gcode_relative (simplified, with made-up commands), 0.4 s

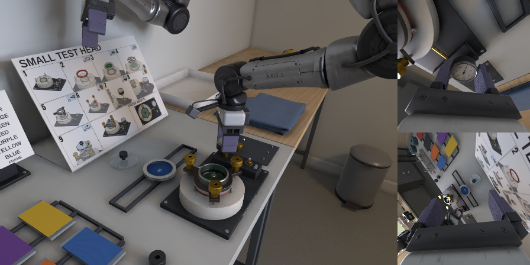R 374 43 314, 3 54 -84, 37 -79 -50, 94. L 36 163 81, 0 0 -100, -1 -100 0, 49. Base. Camera 204 797 464, -13 -87 -49, -99 11 6

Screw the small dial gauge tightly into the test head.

T2 G91 G1 X0.2 Y0.4 Z-0.2 A0.4 B-0.2 C-47.3 S44.1
